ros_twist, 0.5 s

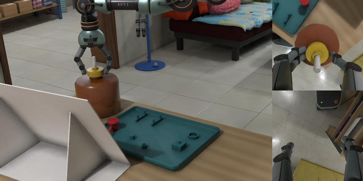R 487 -203 200, 0 0 -100, 0 100 0, 126, tips 0 -75 146, 12 74 147, -12 74 147. L 613 174 156, 0 1 -100, 99 15 0, 60, tips 0 39 146, 12 -38 147, -12 -38 147. Base. Camera 237 1530 645, 16 -91 -38, -99 -14 -7

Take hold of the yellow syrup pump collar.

right_twist: {linear: {x: 0.000, y: 0.000, z: 0.000}, angular: {x: 0.00, y: 0.00, z: 0.00}}
right_gripper: {position: 0.126}
right_thumb: {thumb_x: 0.000, thumb_y: 0.000, thumb_z: 0.000}
right_index: {index_x: 0.000, index_y: 0.000, index_z: 0.000}
right_middle: {middle_x: 0.000, middle_y: 0.000, middle_z: 0.000}
left_twist: {linear: {x: -0.002, y: 0.002, z: 0.000}, angular: {x: 0.00, y: 0.00, z: 0.20}}
left_gripper: {position: 0.060}
left_thumb: {thumb_x: 0.000, thumb_y: 0.000, thumb_z: 0.000}
left_index: {index_x: 0.000, index_y: 0.000, index_z: 0.000}
left_middle: {middle_x: 0.000, middle_y: 0.000, middle_z: 0.000}
cmd_vel: {linear: {x: 0.000, y: 0.000}, angular: {z: 0.000}}
